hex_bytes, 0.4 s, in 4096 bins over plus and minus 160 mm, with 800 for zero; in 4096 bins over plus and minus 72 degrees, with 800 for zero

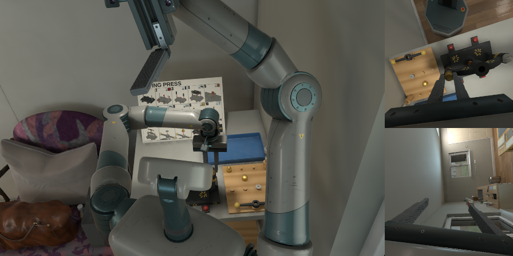R -107 216 422, -15 -9 -98, 22 97 -12, 128. L -4 1109 1006, 0 100 0, -99 0 10, 27. Base. Camera 2119, -5 66 75, 100 7 0

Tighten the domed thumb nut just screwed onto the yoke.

8008008008008008000008018038048017FFD5DFFF800800800
